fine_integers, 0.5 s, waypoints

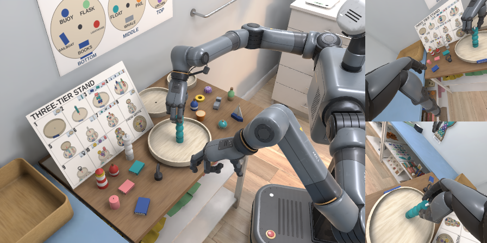R 598 122 150, -1 0 -100, 8 100 0, 22, tips 17 28 123, 25 67 124, 6 67 124, -13 40 64. L 423 435 265, 0 0 -100, -100 0 0, 96, tips 17 13 122, 29 -106 123, 6 -107 125, -13 -40 67. Base. Camera 393 1018 970, 16 -72 -68, -98 -21 0
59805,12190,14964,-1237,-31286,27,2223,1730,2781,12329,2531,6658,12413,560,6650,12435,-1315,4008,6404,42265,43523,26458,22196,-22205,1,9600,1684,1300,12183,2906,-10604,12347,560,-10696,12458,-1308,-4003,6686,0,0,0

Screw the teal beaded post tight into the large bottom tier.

59908,12295,14961,-15187,-27464,110,723,1851,4479,11834,2431,5859,12213,560,5741,12134,-1319,4011,5928,42226,43500,26473,22201,-22204,2,9600,1687,1270,12194,2906,-10604,12347,560,-10696,12458,-1302,-4004,6674,6,0,-2
